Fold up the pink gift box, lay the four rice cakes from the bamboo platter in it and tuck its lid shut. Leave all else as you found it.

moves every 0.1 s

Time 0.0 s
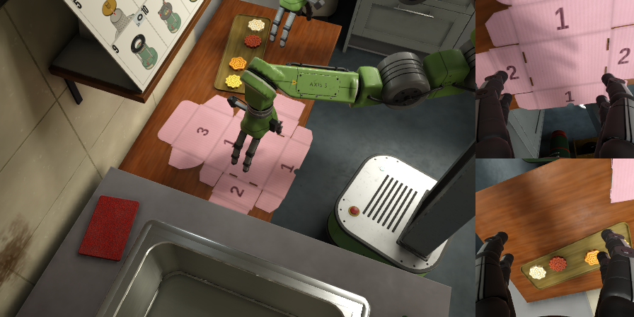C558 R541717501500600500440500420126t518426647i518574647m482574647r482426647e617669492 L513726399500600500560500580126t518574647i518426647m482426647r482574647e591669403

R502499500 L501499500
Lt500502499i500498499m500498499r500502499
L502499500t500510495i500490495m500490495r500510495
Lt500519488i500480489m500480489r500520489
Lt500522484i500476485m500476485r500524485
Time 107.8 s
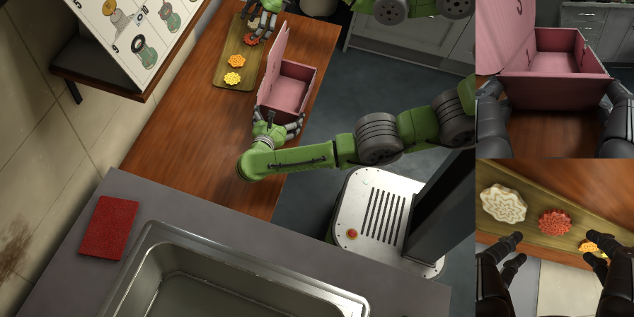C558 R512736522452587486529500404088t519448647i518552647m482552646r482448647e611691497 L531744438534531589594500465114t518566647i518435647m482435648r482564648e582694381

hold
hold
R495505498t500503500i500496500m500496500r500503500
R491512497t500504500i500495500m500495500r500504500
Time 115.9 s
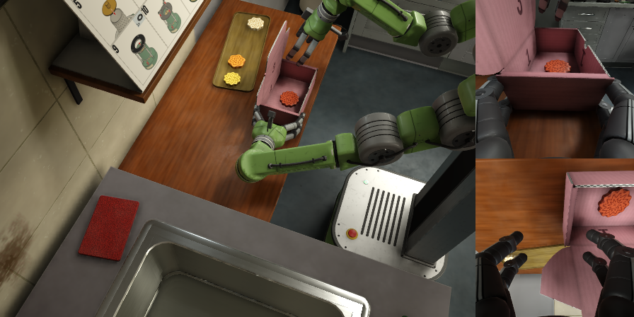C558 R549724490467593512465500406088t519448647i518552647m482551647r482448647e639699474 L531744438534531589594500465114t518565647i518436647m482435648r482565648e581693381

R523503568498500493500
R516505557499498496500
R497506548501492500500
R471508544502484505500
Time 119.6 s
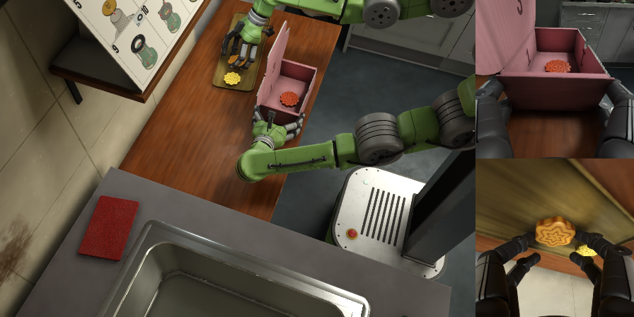C558 R496744494454587480541500409053t518466647i518535646m482529647r482471647e600686488 L531744438534531589594500465114t518565647i518436647m482435648r482565648e582694381

hold
Rt500507499i500489499m500494499r500506499
Rt500507499i500489499
R501498500r500503500
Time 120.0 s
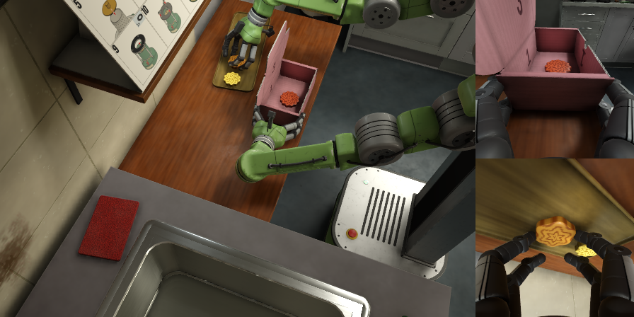C558 R496744494454587480541500409050t518468647i518534647m482521645r482478645e600686488 L531744437534531589594500465114t518565647i518436647m482435648r482565648e582694381

R501495500t500507499
R502489501
R503483501
R508481504
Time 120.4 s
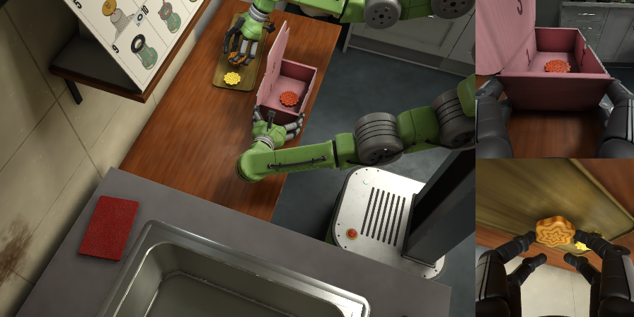C558 R497739495454587480541500409050t518467647i518534647m482521645r482480645e601686488 L531744438534531589594500465114t518565647i518436647m482435648r482565648e582694381

R514481507
R520483519500503499500e513508506
R525487533500507499500m500501500r500499500e515509510
R530490544500512498500i500490498e519509512
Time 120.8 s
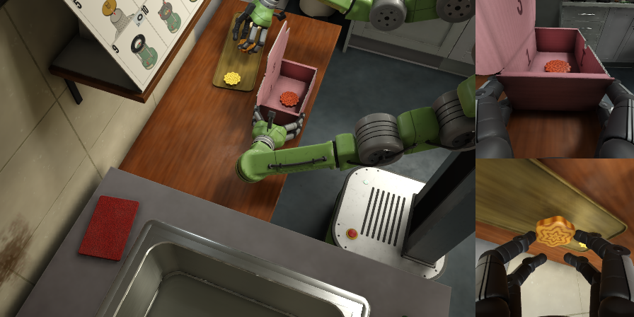C558 R506733505453587483534500406050t518468647i518534647m482521645r482479645e606690490 L531744437534531589594500465114t518565647i518436647m482435648r482565648e582694381

R534491549500516498500t500506499e520509511
R545492542500520496500t500507499i500489498m500499500
R558491529501523494500r500501500
R570490511501525492500
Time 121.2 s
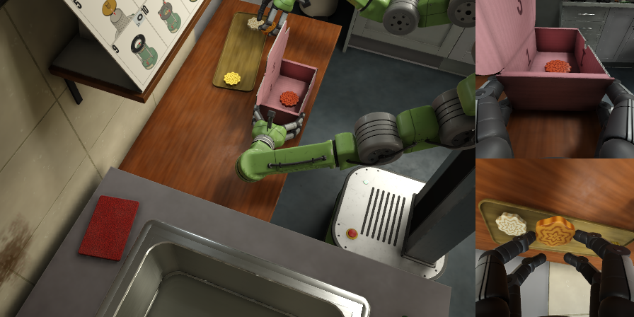C558 R526729521456590498504500400050t518467647i518534647m482521645r482479645e619695492 L531744438534531589594500465114t518565647i518436647m482435648r482565648e582693381

R576490496500527490500
R570490479498527489500r500499500
R557490464498525490500i499490499m500501500
R531492454498517493500
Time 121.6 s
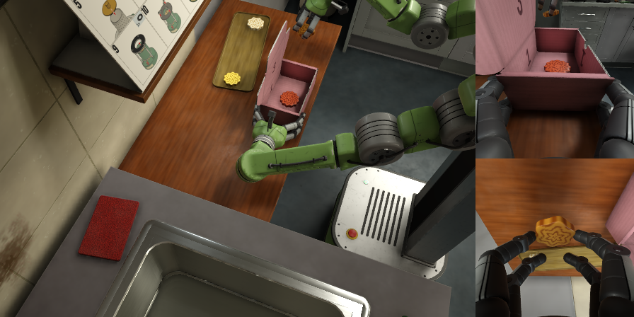C558 R553725511469595510468500405050t518467647i518534647m482521645r482479645e637699482 L532744438534531589594500465114t518565647i518436647m482435648r482565648e581693381

R504494449499509498500
R485495441501503503500t500506499i499491498m500501500r500499500
R476496431502500506500i499491498
R476498430503500508500i499490498
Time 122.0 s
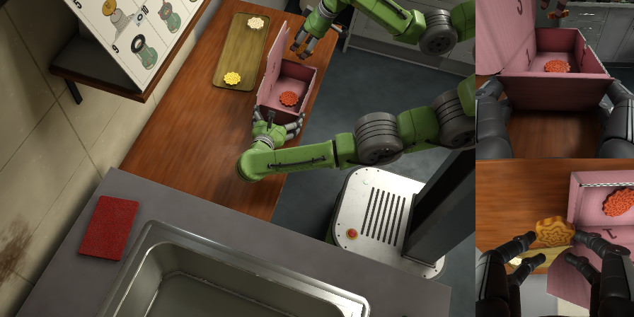C558 R547723485465593514464500407050t518467647i518534647m482522645r482478645e639699475 L531744438534531589594500465114t518565647i518436647m482435648r482565648e581693381

R478499435503500509500t500507499i499489498m500499500r500501500e493507483 Le499499500
R482502444503499509500i499489498
R484506452502499508500i499489498
R489516466501499505500i499489498
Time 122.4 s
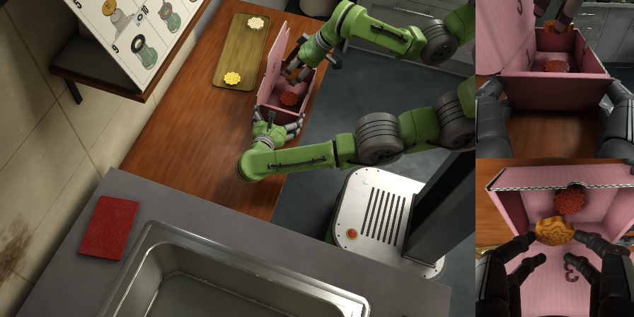C558 R538725462454587518464500407050t518467647i518534647m482521645r482479645e636701468 L531744437534531589594500465114t518565647i518436647m482435648r482565648e581693381

R493527479500500503500i499490498
R497532490i499491498m500501500r500499500
R499529496i499491498
R501523499t500506498i499492498m500502500r500498500
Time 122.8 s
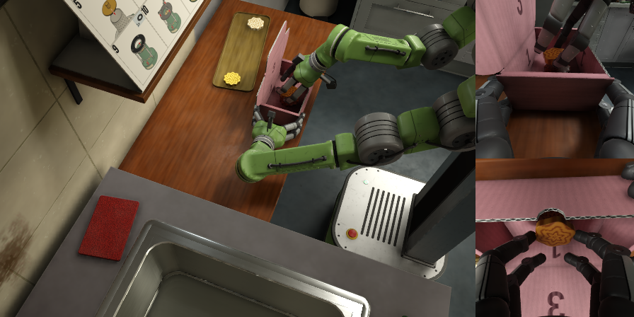C558 R537738458453587519463500407050t518467647i518534646m482522645r482478645e637704467 L531744438534531589594500465114t518565647i518436647m482435648r482565648e581693381

R502516500i499491499m500501500r500499500
R502509501t500507499i499489499m500499500r500501500
Ri499489499
Rt500508499i499489498
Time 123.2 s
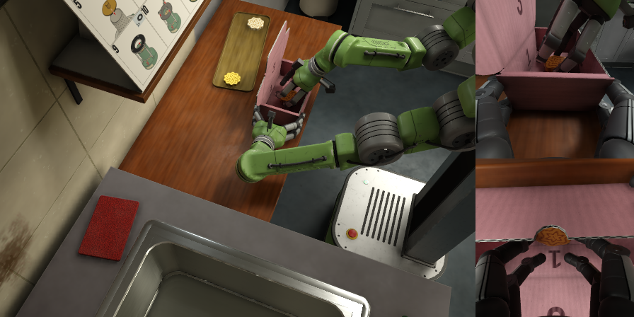C558 R537741458453586518463500407050t518467647i518534647m482521645r482479645e639705467 L531744437534531589594500465114t518565647i518436647m482435648r482565648e581693381

Ri499489498m500499500r500501500
Rt500507499i499490498
Rt500503500i500496500
Rt500499500i500501500m500501500r500499500
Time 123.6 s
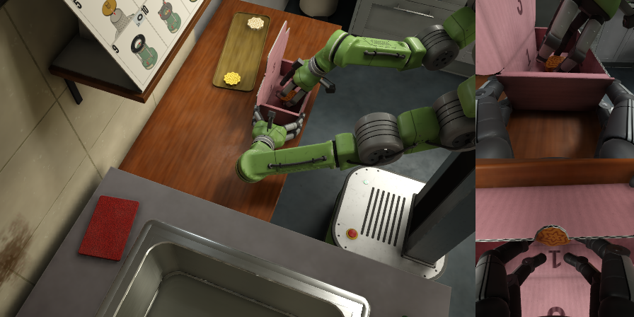C558 R537741458453586518463500407051t518467647i518534647m482521645r482479645e639705467 L531744437534531589594500465114t518565647i518436647m482435648r482565648e581693381

Rt500499500m500502500r500498500
Rt500498500i500502500m500503500r500497500
Rt500498500i500502500m500503500r500497500
Rt500496500i500504500m500504500r500496500
Rt500492500i500509500m500516501r500484501
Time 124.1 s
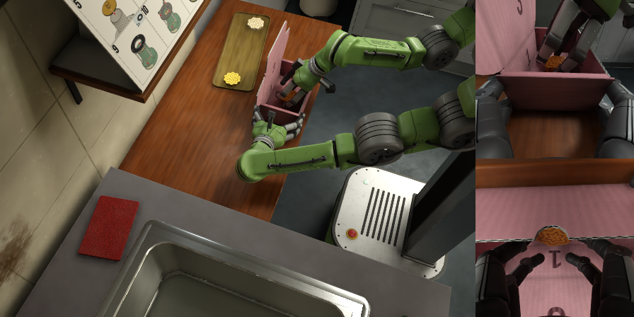C558 R537741458453586518463500407057t518464647i518537647m482524645r482475645e639705467 L531744437534531589594500465114t518565647i518436647m482435648r482565648e581693381

Rt500487499i500513499m500521501r500479501
Rt500485499i500516499m500523501r500477501
Rt500491499i500510499
Rt500497500i500504500
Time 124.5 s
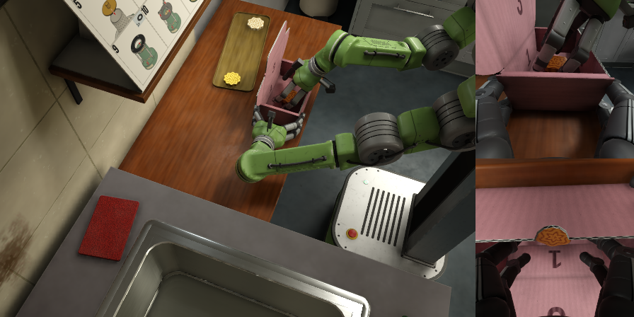C558 R537741458453586518463500407088t518448646i518553646m482548647r482452647e639705467 L531744437534531589594500465114t518565647i518436647m482435648r482565648e581693381

Ri500499500m500504500r500497500
Rm500502500r500498500
Ri500499500
R501489501
R502476502
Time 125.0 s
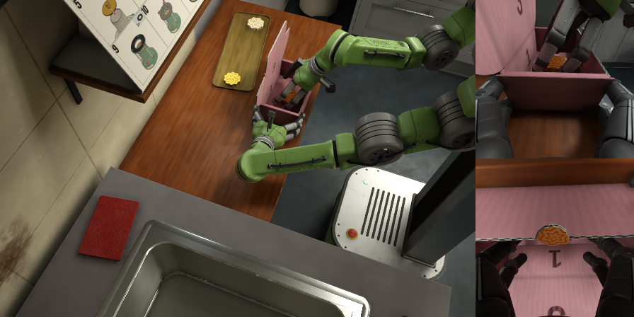C558 R537740458453587518464500407088t518448647i518552646m482552647r482448647e638705467 L531744437534531589594500465114t518565647i518436647m482435648r482565648e581693381

R503468504
R504467507
R508471522499500497500
R515480542498500493500 Lt500477503i500544501m500541501r500460501
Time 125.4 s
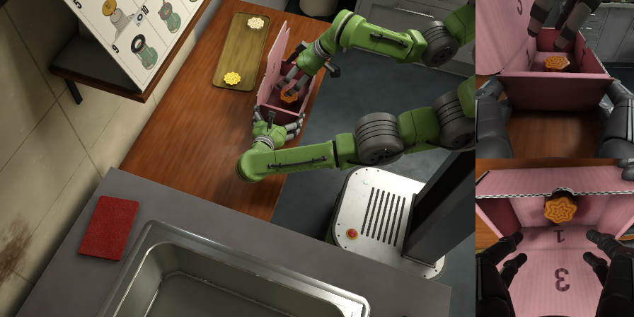C558 R539727462454587518464500407088t518448647i518552646m482552647r482448647e637701468 L531744437534531589594500465114t518565647i518436647m482435648r482565648e581693381

R522489558497500491500
R525495567496500491500
R527499572496500491500
R528502574497500491500e499498519 Le499499500
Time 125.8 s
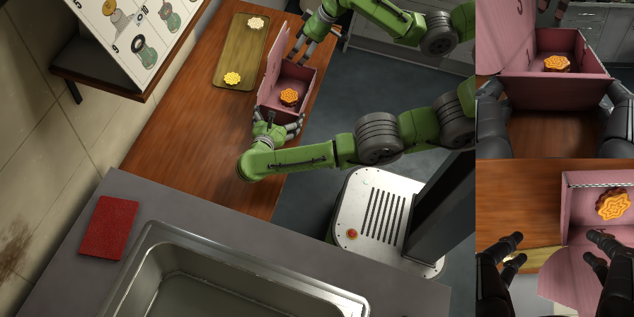C558 R548724489466593512464499407088t518448647i518552646m482552647r482448647e639699475 L531744438534531589594500465114t518565647i518436647m482435648r482565648e581693381

R521504566498497493500
R508505554500493498500
R485507545502482503500
R461508540502469507500
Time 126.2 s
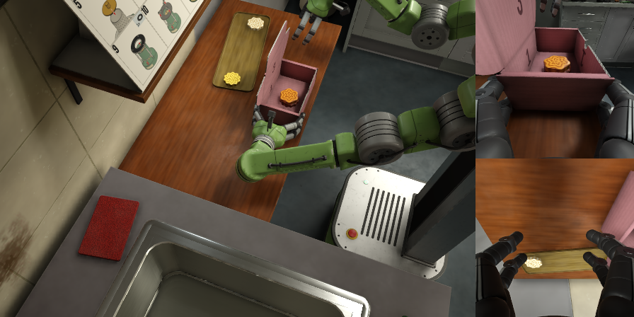C558 R551727513468595506477499403088t518448647i518552646m482552647r482448647e636699483 L532744438533531589594500465114t518565647i518436647m482435648r482565648e581693381

R440508529501461509500
R428508515501459509500
R431507498500462509500
R443506484498467509500
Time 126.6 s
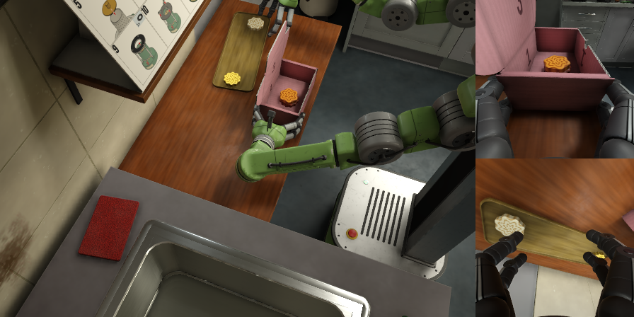C558 R523730520460590484533499406088t518448647i518552646m482552647r482448647e615693496 L531744438533531589594500465114t518565647i518436647m482435648r482565648e581693381

R458505470497474509500
R469504460496480509500
R475504452496484508500
R476504447496486507500
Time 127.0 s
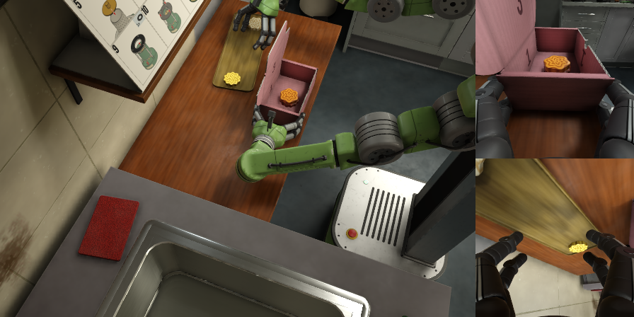C558 R508733505458584466562499421088t518448647i518552646m482552647r482448647e606688496 L532744438533531589594500465114t518565647i518436647m482435648r482565648e582693381

R477504446496488506500
R478504449496490505500
R481504455496491504500
R485502463497493504500
